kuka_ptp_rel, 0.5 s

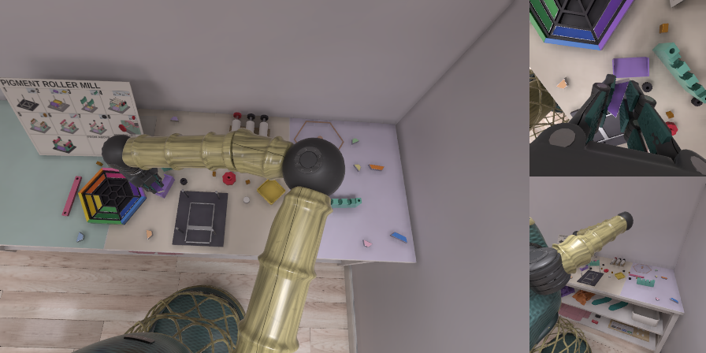R joints 103 11 70 107 -82 -70 33, 592 167 142, -1 0 -100, 86 -51 0, 18. Torso joints 686. Base. Camera 367 -207 1000, 36 2 -93, 19 -98 5

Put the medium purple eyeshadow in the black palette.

PTP_REL {A1 -2.82, A2 -11.81, A3 0.39, A4 -11.01, A5 0.99, A6 0.44, A7 12.98}
GRIP(8.3)
